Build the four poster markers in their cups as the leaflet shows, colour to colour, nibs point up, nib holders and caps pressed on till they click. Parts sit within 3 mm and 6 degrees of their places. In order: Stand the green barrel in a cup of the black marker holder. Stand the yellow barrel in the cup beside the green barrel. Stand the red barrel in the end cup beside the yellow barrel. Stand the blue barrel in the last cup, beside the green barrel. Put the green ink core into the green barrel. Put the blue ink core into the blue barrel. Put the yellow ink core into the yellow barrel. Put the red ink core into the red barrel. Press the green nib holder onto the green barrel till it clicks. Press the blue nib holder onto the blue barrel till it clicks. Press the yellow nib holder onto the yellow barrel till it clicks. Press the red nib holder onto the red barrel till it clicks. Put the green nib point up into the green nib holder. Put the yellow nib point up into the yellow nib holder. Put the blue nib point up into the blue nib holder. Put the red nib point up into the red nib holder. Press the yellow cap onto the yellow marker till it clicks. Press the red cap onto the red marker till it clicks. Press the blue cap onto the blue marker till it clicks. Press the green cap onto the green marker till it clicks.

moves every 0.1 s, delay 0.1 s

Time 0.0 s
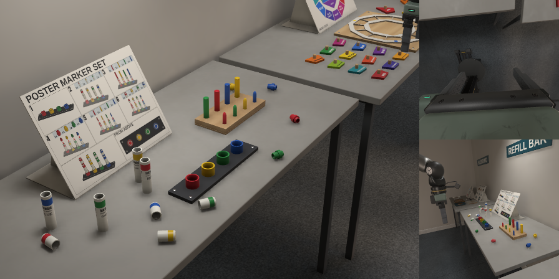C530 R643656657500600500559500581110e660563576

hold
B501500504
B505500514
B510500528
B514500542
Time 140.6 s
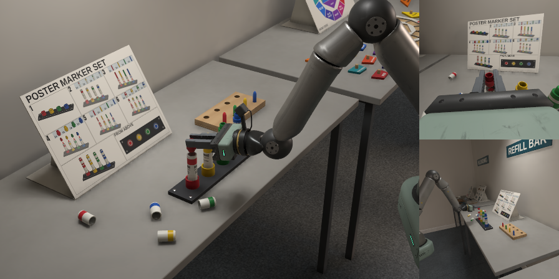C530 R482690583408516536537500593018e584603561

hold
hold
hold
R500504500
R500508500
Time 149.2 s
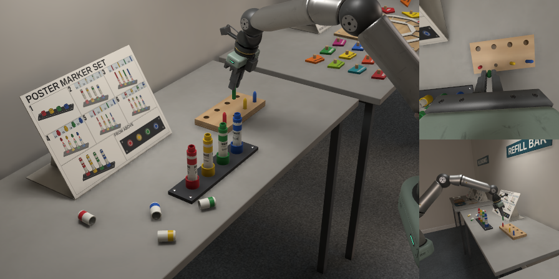C530 R515692668476596518560500580011e587611594

R493476456500489500500
R493479455500488500500
R493483454500488500500
R492487451500489500500
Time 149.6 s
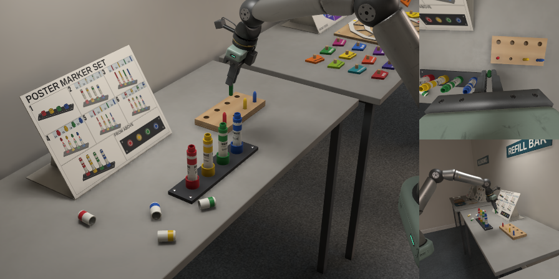C530 R511681649474596513545500590011e593602584

R493489450499489500500
R493493451499489499500
R493500452500489499500
R493506454500490500500
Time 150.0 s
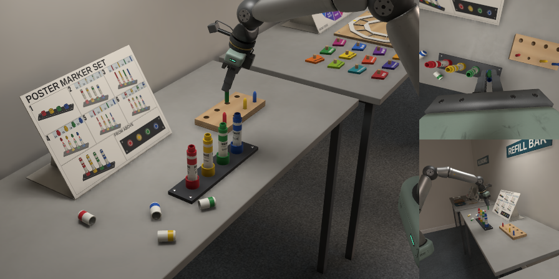C530 R508676627472596508528500596011e598597575

R495511467500493500500
R497514481
R498511492499499500500
hold
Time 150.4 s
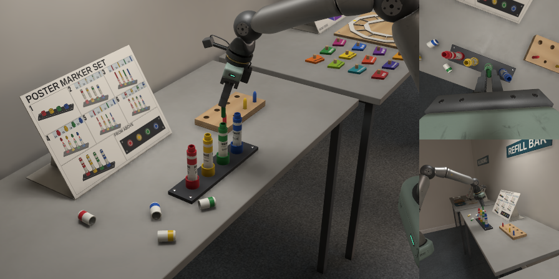C530 R505680612472596506518499598011e598595571

hold
hold
R500504500
R500507500
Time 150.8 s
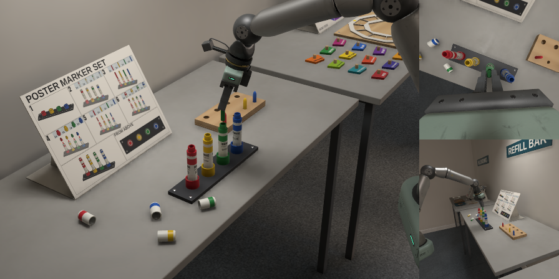C530 R505681612472596505518500598011e598596571

R500508500
R501508501
R500511501
R500515500
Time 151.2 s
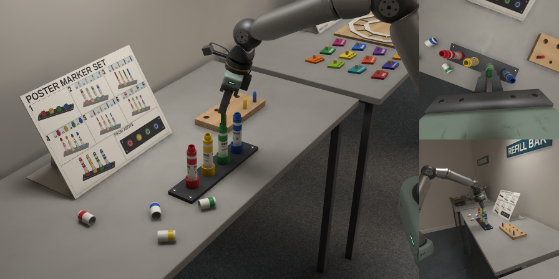C530 R505685612472596505518500598011e597596572

R500516500
R500514500
R500508500
R500503500
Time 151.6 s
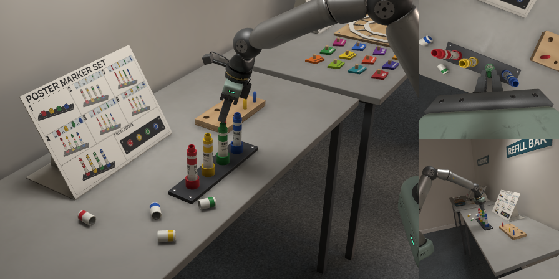C530 R505691612472596505518500598011e595597573

hold
hold
hold
R500500500500500500519
hold
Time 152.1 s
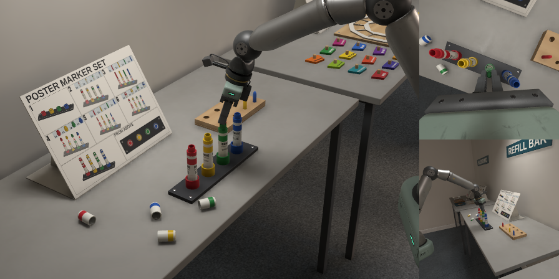C530 R505692612472596505518500598011e595598573

hold
hold
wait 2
R500487501
R501473503500502500504
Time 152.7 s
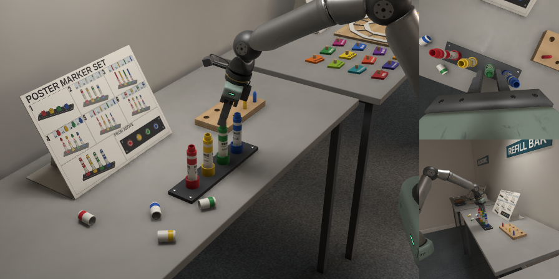C530 R505692612472596505518500598030e595598573

R504463512500506500500
R506461522500511500500
R509469534500514500500
R511481544500514500500
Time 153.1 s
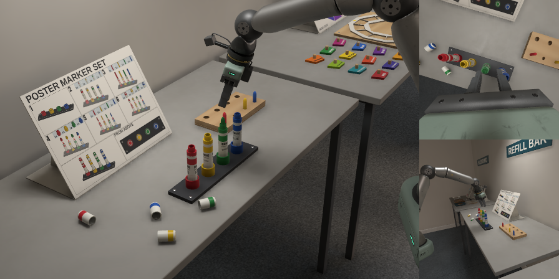C530 R506677617472596507527500596034e599595572

R512493550500514500500
R513502550500515500500
R513508550501515500500
R513513550501515500500
